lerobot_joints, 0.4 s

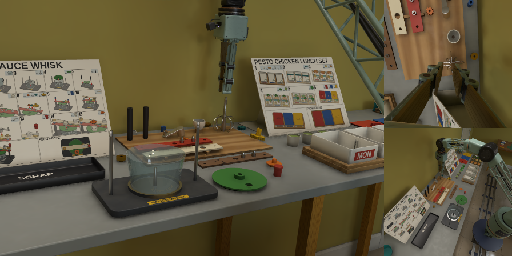R joints 102 49 55 1 77 -88, -175 -959 1037, 1 1 -100, -25 -97 -2, 26. Torso joints 22. Base. Camera 651 259 1303, -48 -83 -28, -87 48 6
{"j1.pos": 102.2, "j2.pos": 48.7, "j3.pos": 55.3, "j4.pos": 0.6, "j5.pos": 77.0, "j6.pos": -87.8, "grip.pos": 15, "t1.pos": 22.4, "forward.pos": 0.0, "left.pos": 0.0, "turn_left.pos": 0.0}

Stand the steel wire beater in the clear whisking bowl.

{"j1.pos": 102.7, "j2.pos": 50.1, "j3.pos": 52.8, "j4.pos": 0.0, "j5.pos": 77.3, "j6.pos": -87.9, "grip.pos": 15, "t1.pos": 22.4, "forward.pos": 0.1, "left.pos": -0.1, "turn_left.pos": 0.0}
